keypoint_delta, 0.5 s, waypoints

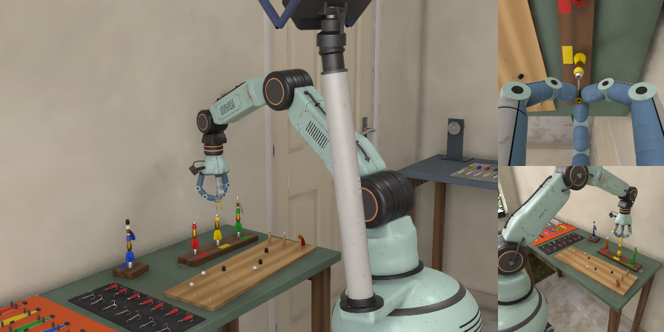R -117 517 1843, 0 100 0, -35 0 94, 5, tips 0 -12 132, 8 5 131, -9 5 132. Base. Camera 679, -1 22 98, 100 2 0

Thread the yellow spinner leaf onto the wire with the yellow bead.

R501515500498500505502500495t500504498i497498498m503496497 B499500500
